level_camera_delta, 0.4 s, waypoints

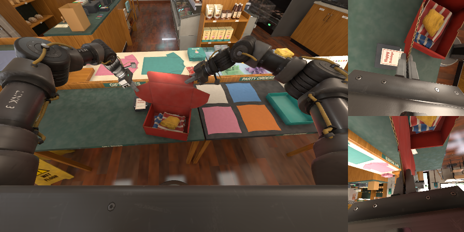R 74 410 532, -68 70 23, -18 15 -97, 2. L -239 509 575, 42 91 2, 6 0 -100, 2. Base. Head 0 54. Camera 1563, 0 81 58, 100 0 0

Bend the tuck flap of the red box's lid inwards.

R503500513500494500498 L500500501500499500498 B500500500 E500500
